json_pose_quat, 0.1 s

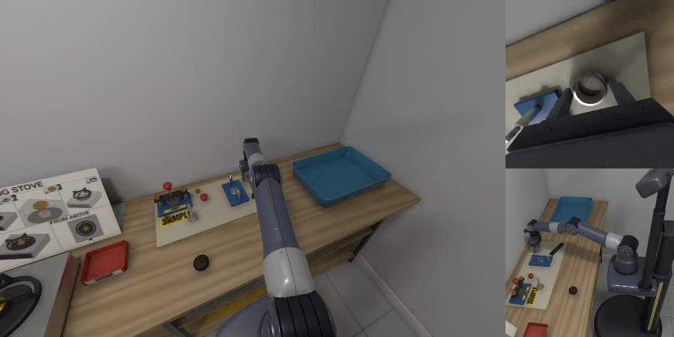R 749 -175 33, 10 0 -99, -3 -100 0, 70. Base. Camera 21 119 759, 70 -30 -65, -39 -92 0
{"arm": {"position": [0.749, -0.175, 0.033], "rotation": [0.002, 0.999, -0.013, 0.051], "gripper": 0.070}, "base": [0.000, 0.000, 0.000]}

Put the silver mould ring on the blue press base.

{"arm": {"position": [0.749, -0.176, 0.028]}, "base": [0.000, 0.000, -0.001]}
